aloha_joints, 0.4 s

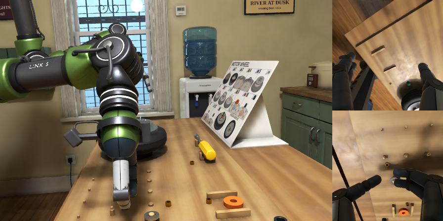R joints 14 -1 97 -38 -85 -106, 446 -383 59, 0 0 -100, -2 100 0, 22, tips 0 -20 130, 12 18 130, -12 19 130. L joints 30 -2 117 35 -94 125, 445 360 169, 0 0 -100, 83 -56 0, 126, tips 0 75 145, 12 -74 147, -12 -74 146. Torso joints 777. Base. Camera 486 -800 284, 7 98 -18, 100 -8 -4
[0.530, -0.033, 2.038, 0.619, -1.639, 2.174, 1.00, 0.000, 0.075, 0.145, 0.012, -0.074, 0.147, -0.012, -0.074, 0.146, 0.250, -0.021, 1.699, -0.668, -1.484, -1.846, 0.17, 0.000, -0.020, 0.130, 0.012, 0.018, 0.130, -0.012, 0.019, 0.130, 0.777, 0.000, 0.000, 0.000]

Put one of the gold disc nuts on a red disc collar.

[0.530, -0.033, 2.038, 0.618, -1.639, 2.174, 1.00, 0.000, 0.075, 0.145, 0.012, -0.073, 0.147, -0.012, -0.074, 0.146, 0.254, -0.033, 1.607, -0.671, -1.371, -1.815, 0.18, 0.000, -0.020, 0.130, 0.012, 0.019, 0.130, -0.012, 0.019, 0.130, 0.777, 0.000, 0.000, 0.000]
